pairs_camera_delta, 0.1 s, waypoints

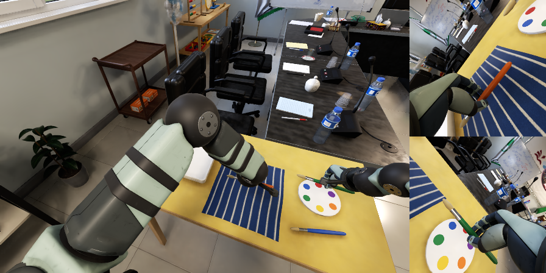R 425 164 623, 0 70 71, 36 -67 65, 10, tips 14 30 103, 17 53 105, 3 52 105, -11 52 102. L 170 170 692, -1 70 71, -35 66 -66, 10, tips 13 -30 104, 17 -52 105, 3 -52 105, -11 -52 102. Base. Camera 663, 0 -70 -71

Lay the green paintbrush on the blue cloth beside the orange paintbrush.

R: position x=+0 y=+1 z=+0 grip=-10 thumb thumb_x=-1 thumb_y=+12 thumb_z=-4 index index_x=+0 index_y=-8 index_z=-2 middle middle_x=+0 middle_y=-4 middle_z=-1 ring ring_x=+0 ring_y=+0 ring_z=+0 | L: position x=-1 y=+3 z=+0 rotation rx=-0.1 ry=+0.1 rz=+0.1 grip=-10 thumb thumb_x=+0 thumb_y=-11 thumb_z=-4 index index_x=+0 index_y=+7 index_z=-2 middle middle_x=+0 middle_y=+4 middle_z=-1 ring ring_x=+0 ring_y=+1 ring_z=+0 | base forward=+1 left=+0 turn_left=+0.0
